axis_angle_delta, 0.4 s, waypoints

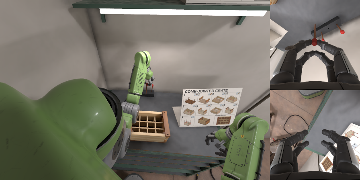R 545 -76 166, 0 0 -100, 23 97 0, 38, tips 18 -27 147, 18 27 147, -18 26 147, -18 -26 146. L 568 475 257, 35 6 -93, -18 98 0, 9, tips 18 11 146, 18 -14 146, -18 -6 146, -18 4 146. Base. Head 50 46. Camera 87 63 809, 45 53 -72, 76 -65 0

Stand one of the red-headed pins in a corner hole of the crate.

right position: 0.0 0.0 0.0; rotation: 0.87 -0.46 0.18 0.1; gripper: 3.8; thumb: 0.0 0.1 0.0; index: 0.0 0.0 0.0; middle: 0.0 0.0 0.0; ring: 0.0 0.0 0.0
left position: -5.6 -14.3 2.4; rotation: -0.07 0.13 -0.99 6.3; gripper: 0.0; thumb: 0.0 -1.7 -0.8; index: 0.0 2.4 -1.1; middle: 0.0 2.6 -1.5; ring: 0.0 -2.6 -1.6
base: 0.0 0.0 0.0
head: -0.1 0.0
